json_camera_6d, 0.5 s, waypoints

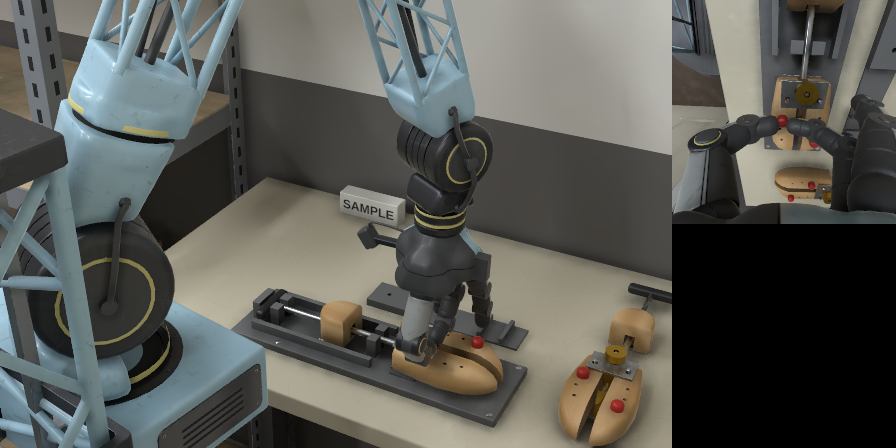R 121 154 1206, 0 87 50, 49 -44 75, 8, tips 0 -18 159, 30 96 176, 0 13 160, -30 95 176. Camera 795, -1 -87 -49
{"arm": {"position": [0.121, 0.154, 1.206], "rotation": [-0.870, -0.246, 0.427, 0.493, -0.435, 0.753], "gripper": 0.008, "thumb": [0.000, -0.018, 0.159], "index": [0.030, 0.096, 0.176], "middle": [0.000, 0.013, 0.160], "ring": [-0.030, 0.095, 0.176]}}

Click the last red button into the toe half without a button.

{"arm": {"position": [0.121, 0.156, 1.206], "rotation": [-0.870, -0.246, 0.427, 0.493, -0.435, 0.753], "gripper": 0.000, "thumb": [0.000, -0.002, 0.149], "index": [0.030, 0.096, 0.176], "middle": [0.000, -0.011, 0.144], "ring": [-0.030, 0.096, 0.176]}}
